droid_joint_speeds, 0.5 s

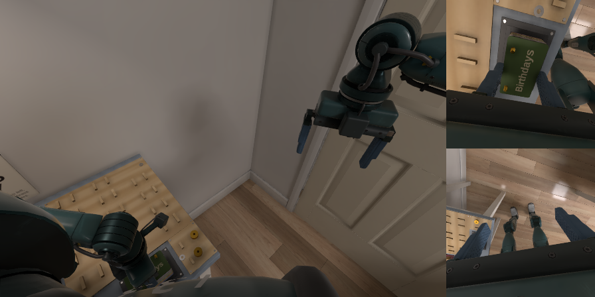R joints 97 25 -86 93 -84 97 -111, 463 -74 336, 0 0 -100, 0 -100 0, 110. L joints 19 74 -72 138 -142 72 41, 198 264 57, 0 0 -100, -49 -87 0, 57. Torso joints 500. Base. Head 20 43. Camera 107 29 628, 69 25 -68, 34 -94 0

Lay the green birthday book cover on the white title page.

[0.00, 0.00, 0.00, 0.00, 0.00, 0.00, 0.00, 0.00, -0.01, -0.01, 0.00, -0.02, -0.01, -0.01, 0.00, 0.34, 0.000, 0.000, 0.000, 0.000, 0.00, 0.00]
